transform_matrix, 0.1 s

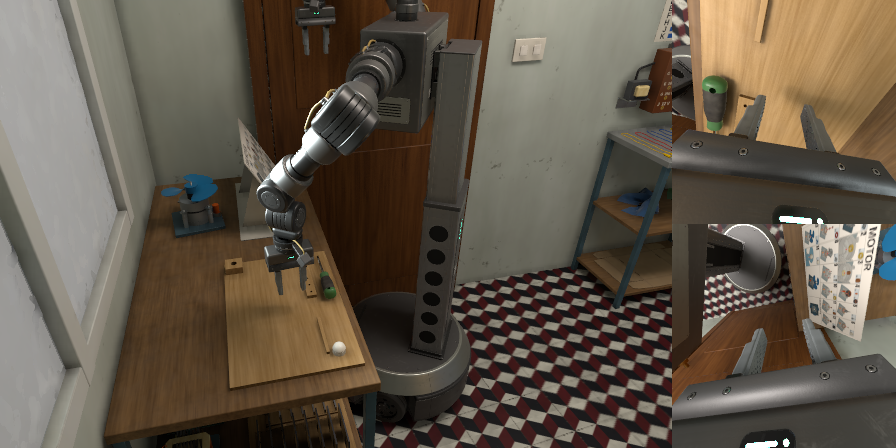R 312 46 533, 0 0 -100, 82 58 0, 48. L 168 605 82, 0 0 -100, 79 62 0, 47. Base. Camera -280 1459 842, 30 -80 -52, -94 -35 -2
right matrix: -0.576 0.818 -0.003 0.312 0.818 0.576 -0.002 0.046 0.001 -0.004 -1.000 0.533; gripper: 0.048
left matrix: -0.615 0.788 0.002 0.168 0.788 0.615 0.001 0.605 -0.001 0.002 -1.000 0.082; gripper: 0.047
base: 0.000 0.000 0.000

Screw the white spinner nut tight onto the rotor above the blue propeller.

right matrix: -0.576 0.818 -0.003 0.312 0.818 0.576 -0.002 0.046 0.000 -0.003 -1.000 0.533
left matrix: -0.743 0.669 0.003 0.127 0.669 0.743 0.001 0.630 -0.002 0.002 -1.000 0.082
